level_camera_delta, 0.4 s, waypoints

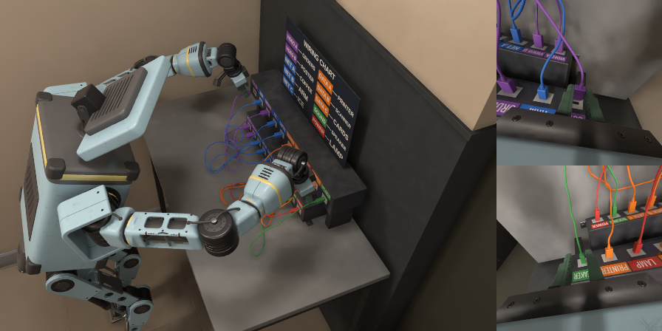R 201 1191 966, 31 94 12, -37 0 93, 25. L -3 1226 1534, 32 94 13, -38 0 93, 20. Base. Camera 1388, 1 74 68, 100 -1 0

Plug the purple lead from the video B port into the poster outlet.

R500500500 L507501503499500501480 B500500500
